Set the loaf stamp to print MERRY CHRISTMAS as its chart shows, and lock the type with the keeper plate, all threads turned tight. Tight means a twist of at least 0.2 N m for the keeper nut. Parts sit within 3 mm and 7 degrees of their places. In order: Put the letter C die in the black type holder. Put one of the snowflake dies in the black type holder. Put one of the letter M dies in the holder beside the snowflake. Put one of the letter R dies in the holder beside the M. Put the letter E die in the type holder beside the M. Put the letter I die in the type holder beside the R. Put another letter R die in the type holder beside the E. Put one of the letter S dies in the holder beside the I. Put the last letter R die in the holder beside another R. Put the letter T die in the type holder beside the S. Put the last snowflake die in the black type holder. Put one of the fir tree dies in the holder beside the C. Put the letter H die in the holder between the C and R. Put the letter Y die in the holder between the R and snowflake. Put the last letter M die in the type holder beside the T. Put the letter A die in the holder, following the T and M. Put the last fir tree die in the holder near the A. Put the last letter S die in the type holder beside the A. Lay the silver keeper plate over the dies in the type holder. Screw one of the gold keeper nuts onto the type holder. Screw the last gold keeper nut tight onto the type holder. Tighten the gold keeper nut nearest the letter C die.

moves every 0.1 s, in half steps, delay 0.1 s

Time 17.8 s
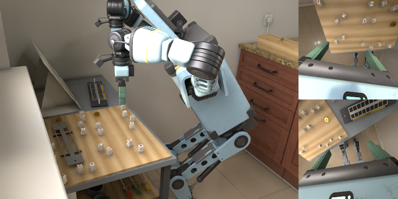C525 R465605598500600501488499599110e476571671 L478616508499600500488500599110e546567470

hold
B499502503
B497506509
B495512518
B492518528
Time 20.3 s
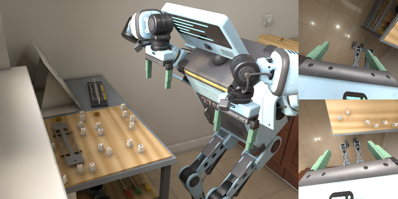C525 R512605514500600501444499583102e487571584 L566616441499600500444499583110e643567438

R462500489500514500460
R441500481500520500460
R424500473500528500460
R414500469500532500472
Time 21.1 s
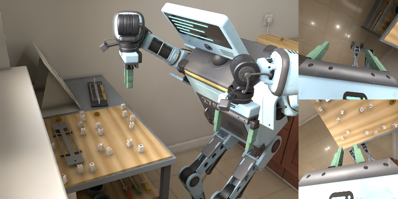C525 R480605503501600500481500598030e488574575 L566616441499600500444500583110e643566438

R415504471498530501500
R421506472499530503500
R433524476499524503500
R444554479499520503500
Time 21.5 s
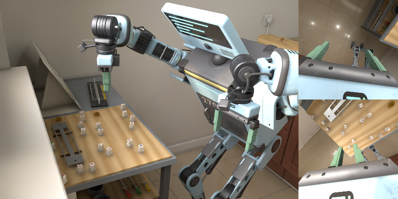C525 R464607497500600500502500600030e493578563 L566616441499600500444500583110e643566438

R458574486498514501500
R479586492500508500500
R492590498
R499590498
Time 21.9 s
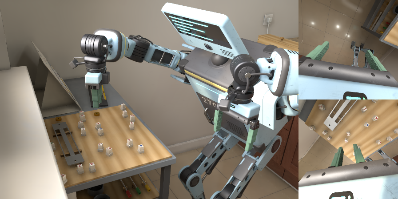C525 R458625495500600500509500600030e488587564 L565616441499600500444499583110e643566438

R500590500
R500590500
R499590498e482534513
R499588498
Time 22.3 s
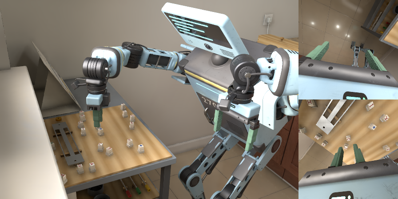C525 R458645495500600500509500600030e483595568 L566616441499600500444499583110e643566438

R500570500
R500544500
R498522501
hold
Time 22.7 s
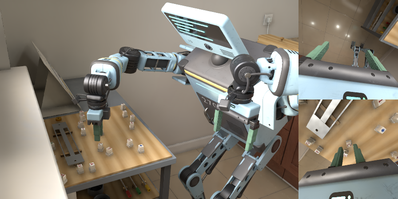C525 R458656495500600500509500600030e481600569 L566616441499600500444499583110e643566438

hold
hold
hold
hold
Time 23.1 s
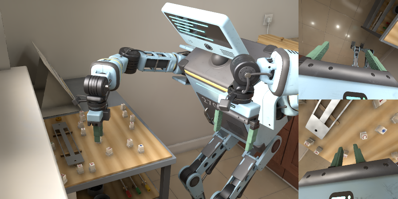C525 R458656495500600500509500600030e481600569 L566616441499600500444499583110e643566438

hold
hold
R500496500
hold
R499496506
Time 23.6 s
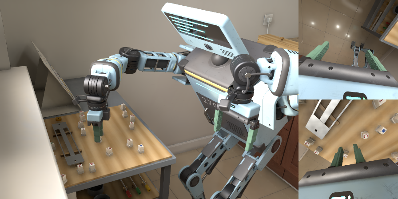C525 R458656495500600500509500600030e481600569 L566616441499600500444499583110e643566438

R497496514
R494496532
R493500549
R491504557
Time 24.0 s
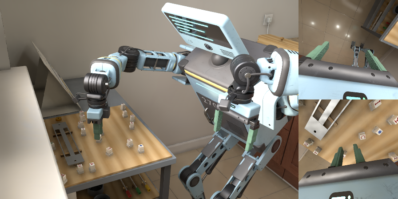C525 R457655500500600500509500600030e478599576 L566616440499600500444499583110e643567438

R492506555500500500500
R493504538
R496502519
hold
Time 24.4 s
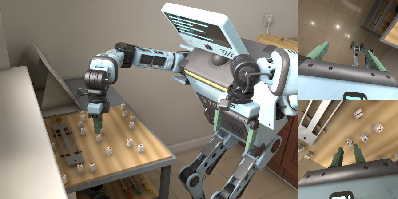C525 R455656510500600500509500600030e475599585 L566616441499600500444499583110e643567438

R499500503
hold
hold
R500512500500504500500
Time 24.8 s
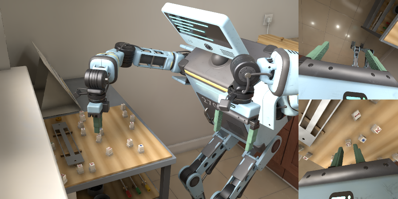C525 R455656510500600500509500600030e475599585 L566616441499600500444499583110e643566438

R498524501500506500500
R498536504500506500500
R498540501
R500534500500502500500
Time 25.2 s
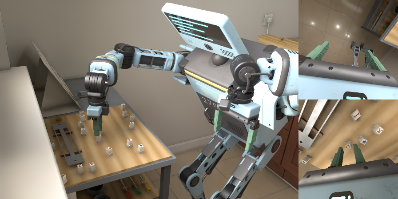C525 R455662511500600500513500599030e474603586 L566616441499600500444499583110e643566438

R502522499500500500469
R500510500
hold
hold
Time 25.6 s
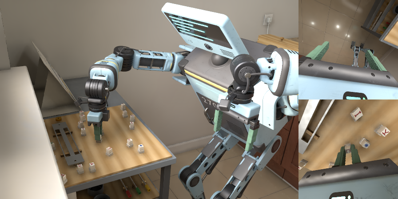C525 R455666511500600500513500599015e474604585 L566616441499600500444499583110e643566438

R500498500
R500490500
R501478502
R500456507500502500500
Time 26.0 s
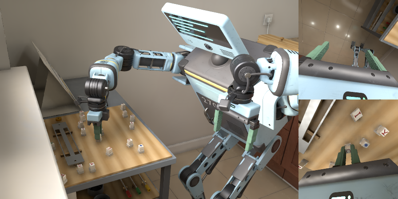C525 R455663511500600500513500599015e474603586 L566616441499600500444499583110e643566438

R498442515500504500500e505462518
R494450544500510500500e498466546
R490470575500518500500
R484488605500526500500
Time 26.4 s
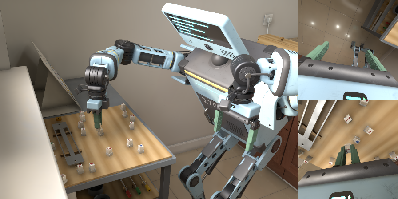C525 R454653520499600500521500598015e473597595 L566616440499600500444499583110e643566438

R480498622502530499500
R480500629502530499500
R481500628500530500500e513504617
R481500628500530500500e521504612
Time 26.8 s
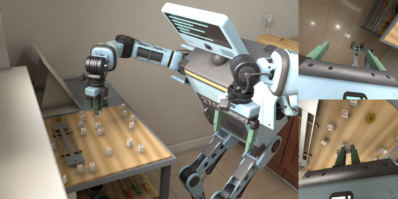C525 R449653547499600500542501591015e473598621 L566616441499600500444499583110e643567438

R481500628502530499500
R481500628502530499500
R480500629500532500500
R481500630500532500500
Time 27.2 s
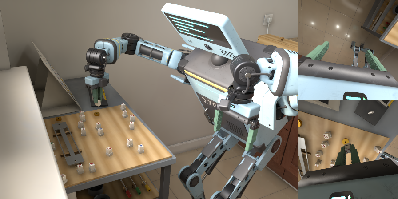C525 R445653575499600500562501578015e481602644 L566616441499600500444499583110e643567438

R482500629502530499500
R481500628502530499500
R480500629500530500500
R481502628500530500500
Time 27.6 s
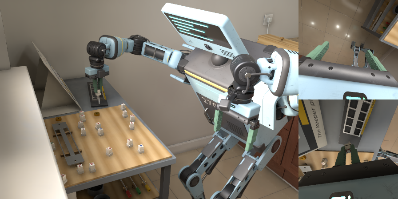C525 R440653604500600500578501562015e491609661 L566616441499600500444499583110e643567438

R481502628500530500500
R480500629502532499500
R480500629502532499500
R482500625500530500500
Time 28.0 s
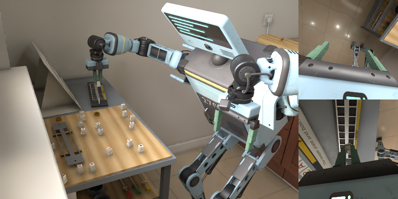C525 R436653632500600500591500542015e501614671 L566616441499600500444499583110e643567438

R483502619501528502500
R487508596503522501500
R489516566502516499500
R493526533
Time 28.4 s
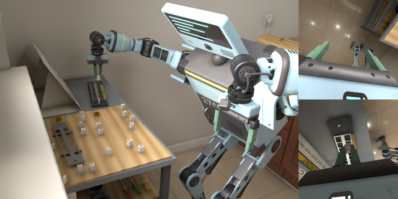C525 R433655653500600500597500525015e505617675 L566616441499600500444499583110e643567438

R496530512501502502500
R498524501
R500514500
R499506498
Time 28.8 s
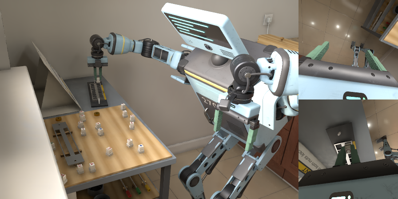C525 R433660654500600500597500525015e506617675 L566616441499600500444499583110e643567438

hold
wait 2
R502502499
R502506496500502500500
R502510496
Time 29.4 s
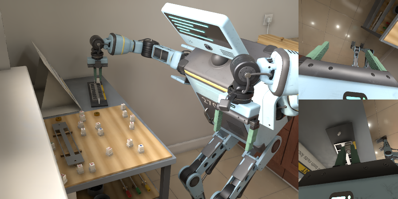C525 R433661654499600500597501524015e506617675 L566616441499600500444499583110e643567438

R501510497
R500512500
R500512500
R500512500
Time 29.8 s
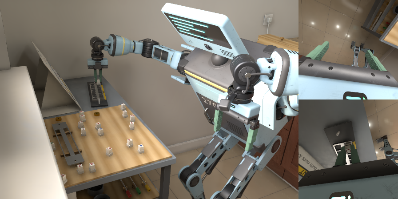C525 R433663654499600500597501524015e507617676 L566616441499600500444499583110e643567438

R500512500
R500508500
hold
hold
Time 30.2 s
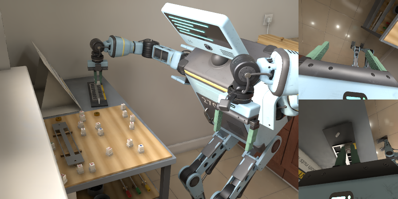C525 R433665654499600500597500524015e507618676 L566616441499600500444499583110e643567438

R499502498500500500510
R499502498500500500509
hold
R500500500
R500498500
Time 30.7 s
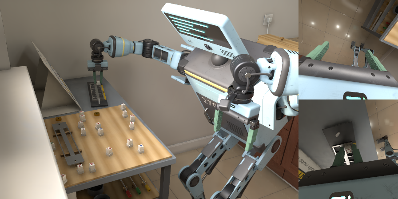C525 R433665653500600500597500524024e507618676 L566616441499600500444499583110e643567438

R500490500
R502478499
R505460492500502500500
R509452477500506500507
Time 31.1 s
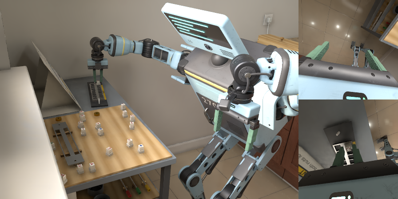C525 R433660653499600500597501523024e506617675 L566616441499600500444499583110e643567438

R519464448500514500500
R531482419500520500500
R543494395499526498500
R547500380499530498500
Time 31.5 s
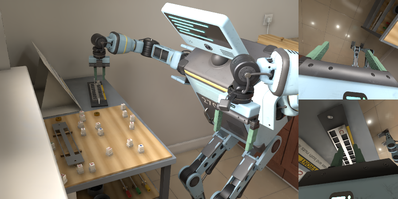C525 R440655637499600500600501509031e505616675 L566616441499600500444500583110e643567438

R549502375499530498500
R549500375499530498500
R549500375499532498500
R550500374497532499500e453476456 Le502500499
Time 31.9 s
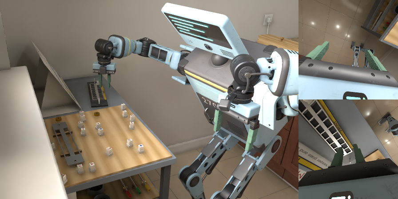C525 R450655610499600501599501486031e498614669 L566616441499600500444500583110e643567438

R550500374497530499500
R549498375497530499500
R549502375499532498500
R549500375499532498500e443468413
